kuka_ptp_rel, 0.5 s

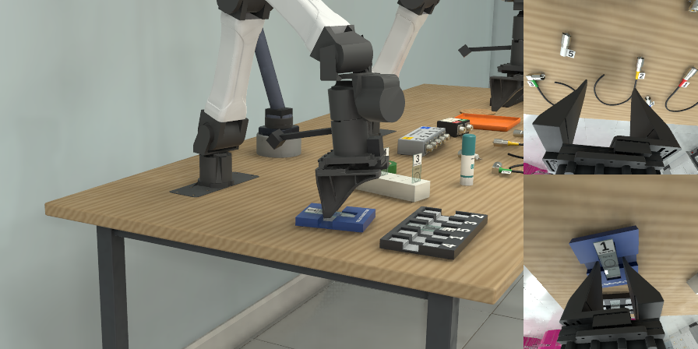R joints -14 17 107 51 86 -30, 366 -385 24, 11 4 -99, -28 96 1, 38. L joints 1 25 77 79 90 0, 397 294 111, 0 0 -100, 1 100 0, 75. Camera 1033 -1504 393, -57 79 -24, 81 58 0

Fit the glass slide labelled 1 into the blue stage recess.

R: PTP_REL {A1 0.00, A2 0.00, A3 0.13, A4 -0.28, A5 0.72, A6 -0.20}
